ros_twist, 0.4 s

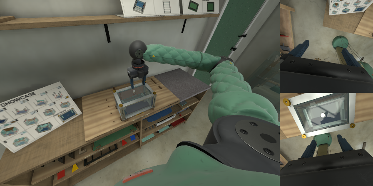R 553 -238 1167, 0 0 -100, 1 -100 0, 70. L 496 602 1434, 0 0 -100, 0 -100 0, 110. Base. Head -27 43. Camera 133 -35 1536, 64 -33 -69, -45 -89 0

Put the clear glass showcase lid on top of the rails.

finished: true
